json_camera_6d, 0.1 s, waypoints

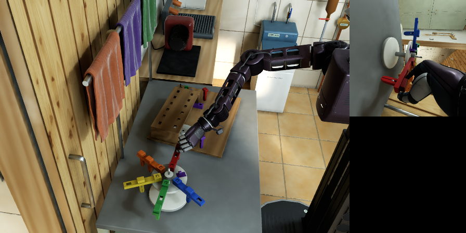R 20 115 1362, -76 38 52, -24 58 -78, 23, tips 12 15 104, 13 64 105, 5 36 62, -8 34 56, -18 33 50. Base. Camera 1093, 2 -76 -65
{"arm": {"position": [0.020, 0.115, 1.362], "rotation": [0.602, 0.718, 0.349, -0.243, 0.581, -0.776], "gripper": 0.023, "thumb": [0.012, 0.015, 0.104], "index": [0.013, 0.064, 0.105], "middle": [0.005, 0.036, 0.062], "ring": [-0.008, 0.034, 0.056], "little": [-0.018, 0.033, 0.050]}, "base": [0.000, 0.000, 0.000]}

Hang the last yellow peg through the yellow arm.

{"arm": {"position": [0.020, 0.098, 1.348], "rotation": [0.602, 0.718, 0.349, -0.243, 0.582, -0.776], "gripper": 0.023, "thumb": [0.013, 0.014, 0.104], "index": [0.013, 0.064, 0.105], "middle": [0.005, 0.036, 0.061], "ring": [-0.008, 0.034, 0.056], "little": [-0.017, 0.033, 0.050]}, "base": [0.000, 0.000, 0.000]}
